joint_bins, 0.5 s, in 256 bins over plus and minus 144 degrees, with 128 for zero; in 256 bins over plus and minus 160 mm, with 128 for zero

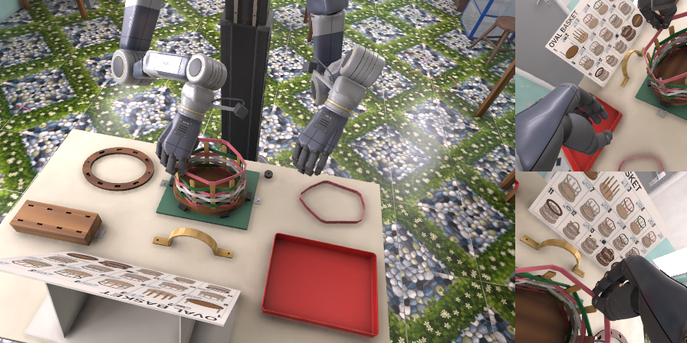R joints 11 30 -63 98 -13 -99 54, 472 -51 157, 4 -19 -98, 99 -15 7, 0, tips 16 40 124, 21 52 126, 4 53 124, -13 47 122, -28 49 109. L joints 49 20 -33 115 37 -100 -28, 433 238 218, 0 0 -100, -86 50 0, 17, tips 15 -31 124, 21 -63 126, 4 -63 126, -13 -64 121, -27 -66 109. Torso joints 660. Base. Camera 977 170 813, -63 -5 -77, -16 98 7

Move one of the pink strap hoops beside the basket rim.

129 130 129 131 130 124 126 0 128 128 128 128 128 128 128 128 128 128 128 128 128 128 128 128 128 128 128 128 128 128 46 128 128 128 128 128 128 128 128 128 128 128 128 128 128 128 128 128 128 128
